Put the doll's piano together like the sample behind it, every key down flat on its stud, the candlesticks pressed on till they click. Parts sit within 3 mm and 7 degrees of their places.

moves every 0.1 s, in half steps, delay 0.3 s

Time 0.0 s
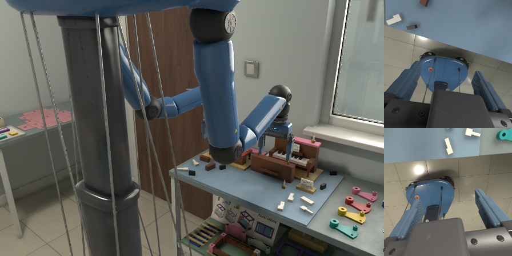C522 R575641524500600500583500444094e522606468 L523651584500600500583500444094e457597540

hold
R497496492502506498500 L492500501
R496492482505518495500 L480500501500498500500
R491484463511538491500 L456500502500496500500
R484476438516558486460 L430498505500496500500
R480472422515570480460 L400498507500494500500
R479470420513572476462 L378498510500490500500
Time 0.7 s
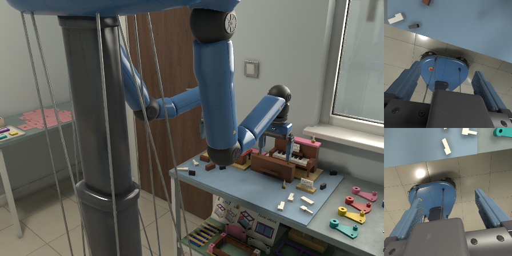C522 R574640520504600504574500432094e518607464 L519651584500600500584500445094e453599539

R483470436510558481500 L364500512500490500500
R491470461506538487500 L361500514500490500500
R500474482501520494500 L359502515500490502500
R501476494500506498500 L361502514500490502500
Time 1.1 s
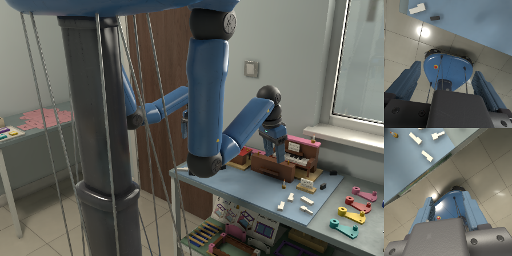C522 R569632502524597508529500404042e502607449 L489650587501600500587499451094e437605532

R502482500 L359502515500490502500
R502490500 L359500515500488502500
R500494500 L356500513500488502500
L356500513500490502500
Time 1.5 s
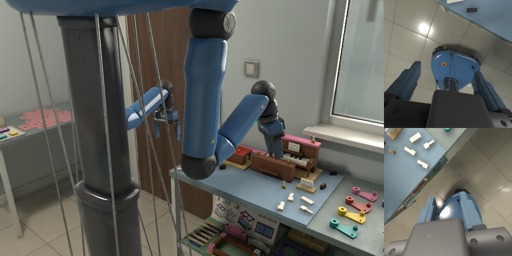C522 R569628501526596507524500403042e502607448 L462651590501600500590499457094e424608521

L361502514500490502500
L365502516500490502500
L377506514501492504500
L399508511501492504500
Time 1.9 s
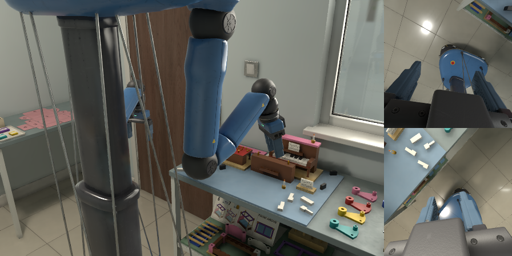C522 R569627501526596507524500403042e502607448 L432651593501600500594499465094e421608515

L428506507500494502500
L456504506
L476502505500498502500
hold
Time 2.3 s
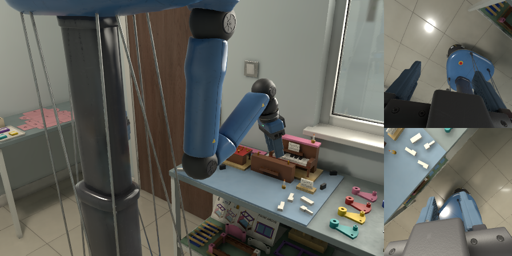C522 R569627501526596507524500403042e502607448 L409652595501600500596499471094e421608517

hold
L500500500
hold
B501499501
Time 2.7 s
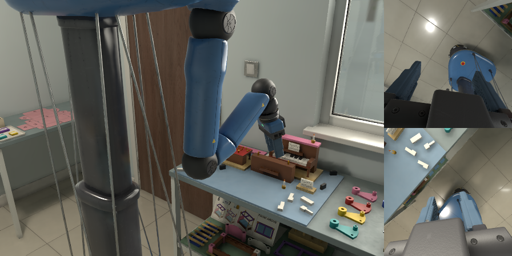C522 R569627501526596507524500403042e502607448 L407652596500600500596500471094e421608518

L500500500 B504493509
B511482523
B519470537
B526461549
B531454558
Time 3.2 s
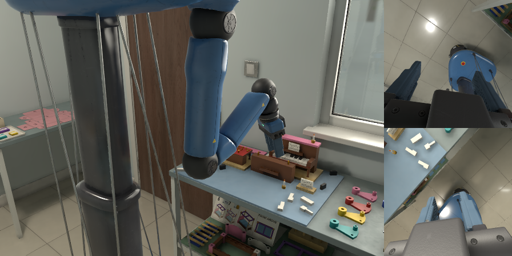C522 R570627503526596507526500403042e507607450 L406653594500600500596500473094e423608517

B534450563
B534450564
B532453562
B529458556
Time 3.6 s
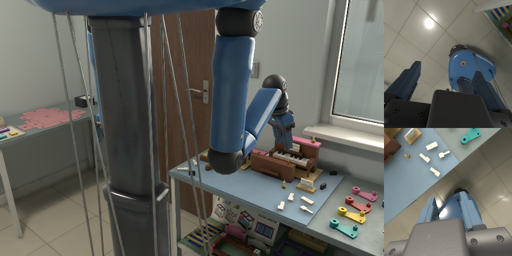C522 R588627524524596512543500410042e533607459 L410652584500600500600500491094e439608512

B523466545
B517476533
B509486519
hold
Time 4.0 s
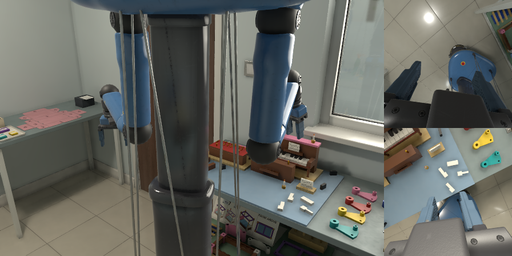C522 R600628548522596516557500418042e556607474 L414652576500600500600500508094e455608509

hold
hold
hold
hold
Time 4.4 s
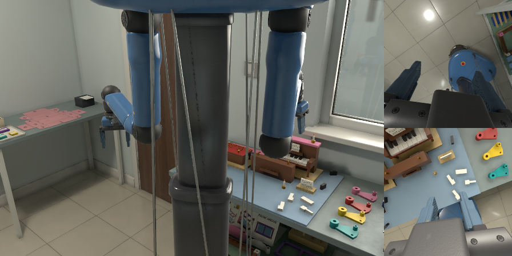C522 R601628552521596516560500420042e560607477 L415652575500600500599500512094e458608509

hold
hold
hold
hold
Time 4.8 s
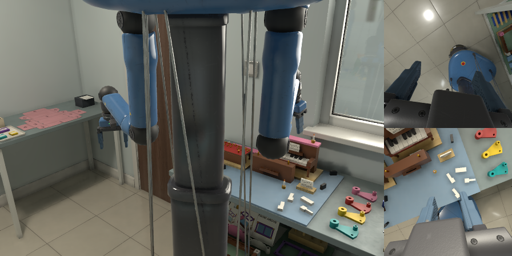C522 R600627552522596517560500420042e560607477 L414652574500600500599500512094e458608509

hold
R498500498 L498502498
R500508500e500508500 L500508500e500508500
R502518502e500518502 L502516502e500518500
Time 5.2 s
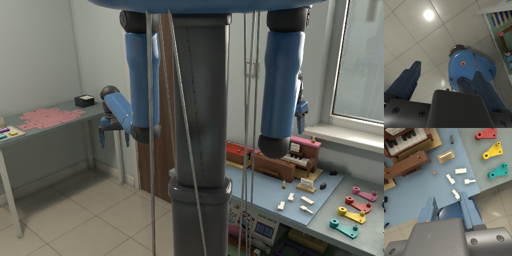C522 R601627552521596516560500420042e560607477 L414652575500600500599500512094e458608509

R502526502e500528502 L502524502e500526500
R500532500e500534502 L500532500e500534500
R500540498e500540500 L500540498e500540500
R500548498e497542496 L500548498e500542498
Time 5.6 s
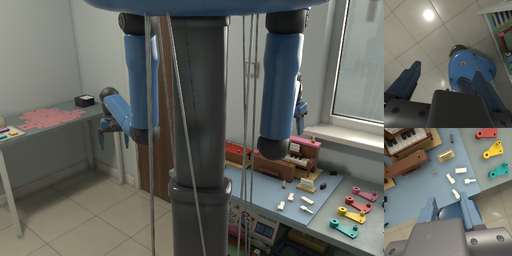C522 R601630552521596516560500420042e560610477 L414655575500600500599500512094e458611509

R500552500e497540494 L500552500e502542498
R500546500e500540498 L500546500e500540500
R500540500e500540500 L500540500e500540500
R500538500e500540500 L500538500e500540500
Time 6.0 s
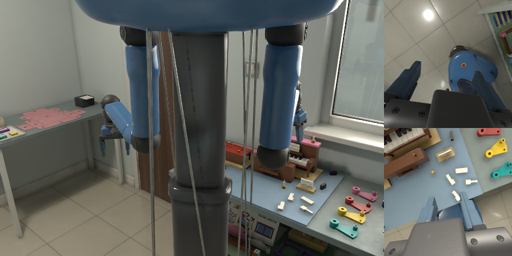C522 R601640552522596516560500420042e560619476 L414665574500600500599500512094e458620509

R500540500e500540500 L500540500e500540500
R500538500e500540502 L500538500e500540500
R500540500e500540500 L500540500e500540500
R500538500e500540500 L500538500e500540500
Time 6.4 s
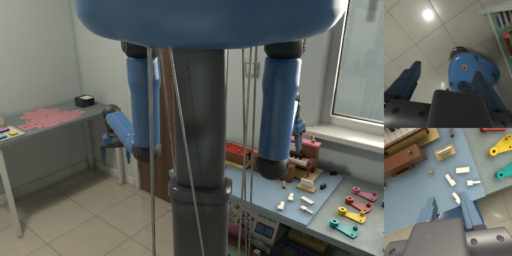C522 R601649552521596516560500420042e560628476 L414674574500600500599500512094e458629509

R500536500e500540502 L500536500e500540500
R500540500e500540500 L500538500e500540500
R500540500e500540500 L500540500e500540500
R500540500e500540500 L500542500e500540500
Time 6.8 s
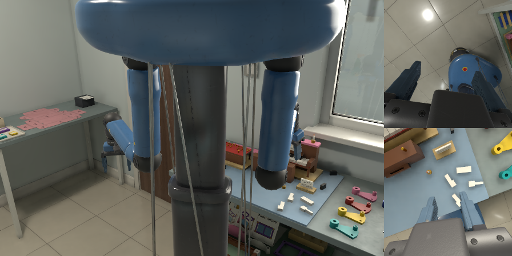C522 R601658552521596516560500420042e560637476 L414683574500600500599500512094e458638509

R500538500e500540500 L500540500e500540500
R500540500e500540500 L500538500e500540500
R500538500e500540502 L500536500e500540500
R500538500e500540502 L500536500e500540500
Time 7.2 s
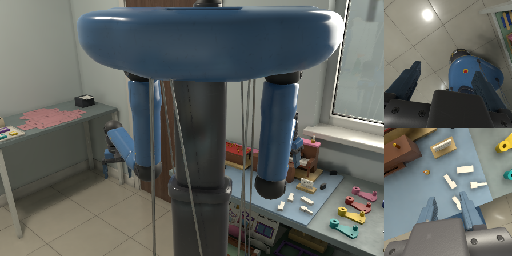C522 R601667552521596516560500420042e560646476 L414692575500600500599500512094e458647509

R500540500e500540500 L500540500e500540500
R500538500e500540500 L500540500e500540500
R500538500e500540500 L500540500e500540500
R500540500e500540500 L500540500e500540500
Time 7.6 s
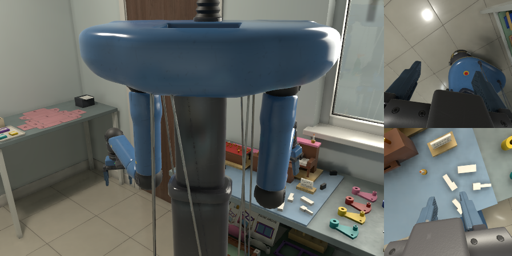C522 R601676552521596516560500420042e560655476 L414701575500600500599500512094e458656509

R500540498e500540500 L500538500e500540500
R500538500e500540500 L500538500e500540500
R500534500e500540502 L500534500e500540500
R500528500e503540506 L500528500e498540502
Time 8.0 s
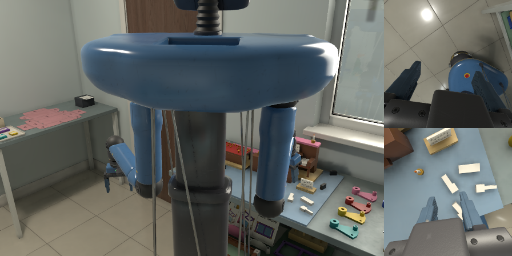C522 R601685552521596516560500420042e560664476 L414710575500600500599500512094e458665509

R500518500e503530506 L500518500e498530502
R500508500e500514502 L500510500e500514500
hold
hold
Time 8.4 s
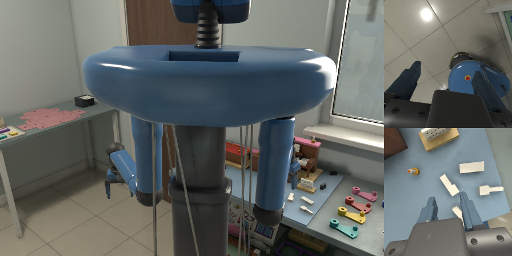C522 R601692552521596516560500420042e560672477 L414717575500600500599500512094e458673509

L500500498
hold
hold
hold
R502496502502502500500
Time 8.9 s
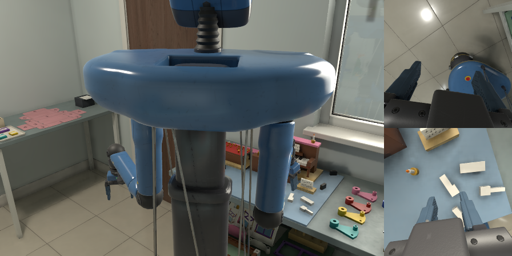C522 R601692552521596516560500420042e560672477 L414717574500600500599500512094e458673509

R509492507510512501500
R520488515518524502500
R532486526524542513500
R543484539530558528500
R548484542528564541500
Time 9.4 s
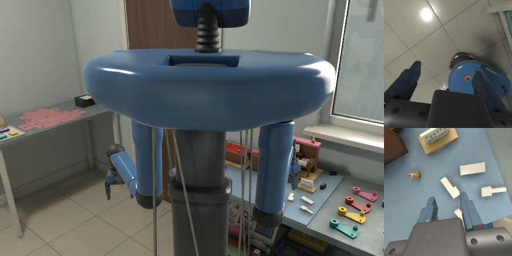C522 R603691554523595521552506415042e560672477 L414717574500600500599500512094e458673509

R544488541519564550500
R541488539515564554500
R541486539516562556500
R543486539516562556500 L500500500
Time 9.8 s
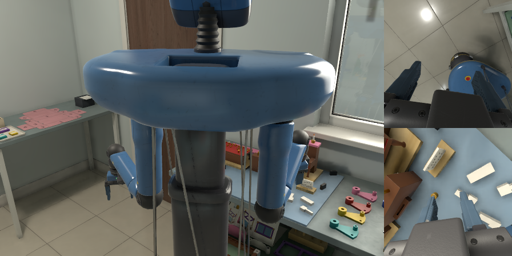C522 R613687562508594532503532405042e566673489 L414717574500600500599500512094e458673509

R546484542516560558500
R551482548512556563500
R557480553509550567500
R566478556508546561500
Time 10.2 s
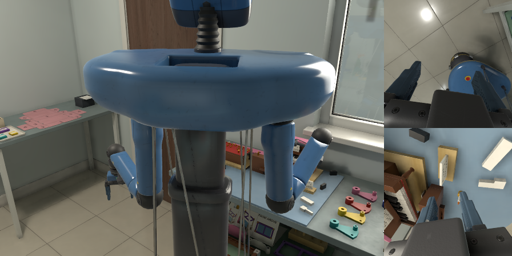C522 R623684571485588545447531421042e578671499 L414717574500600500599500512094e458673509

R572478557510542549500
R575480561519544534500
R577484563525548519500
R581492560528548510500
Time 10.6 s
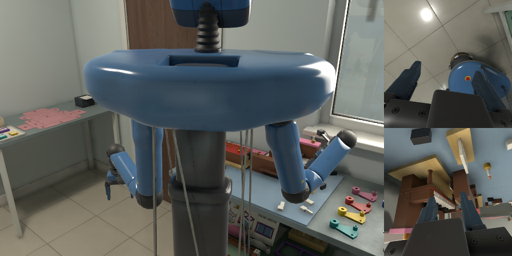C522 R637680583466573560415503448042e594666507 L414717575500600500599500512094e458673509

R583500560527544505500
R580516558522538501500
R576534555518530500500
R565546548514522498500
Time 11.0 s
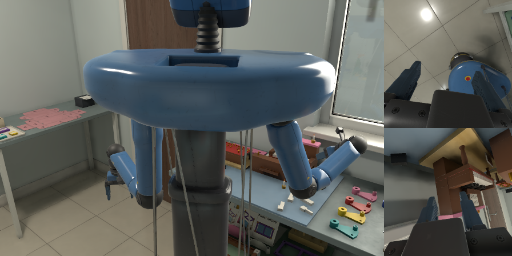C522 R655678596483556581402499480042e599664508 L414717574500600500599500512094e458673509

R551552538508516499500
R536554526506510497500
R520554515
R507546507500502498500
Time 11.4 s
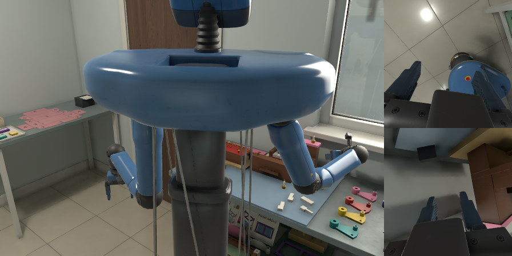C522 R670687607497546589400499497042e604660512 L414717575500600500599500512094e458673509

R500532502500502498500
R498520500
hold
hold
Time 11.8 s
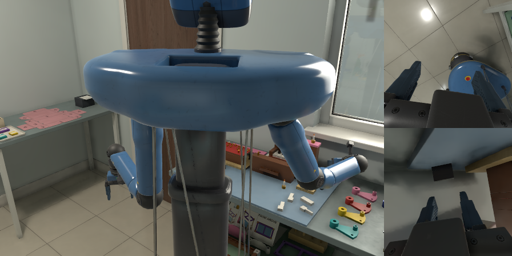C522 R673696609500545589400499500042e606659514 L414717575500600500599500512094e458673509

hold
hold
R500506498
R500514498
R500524498
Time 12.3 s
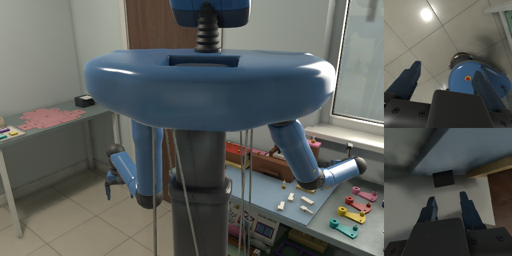C522 R672697609500545589400500500042e606659514 L414717575500600500599500512094e458673509

R500530498
R500526500500502500500
R500518500
hold
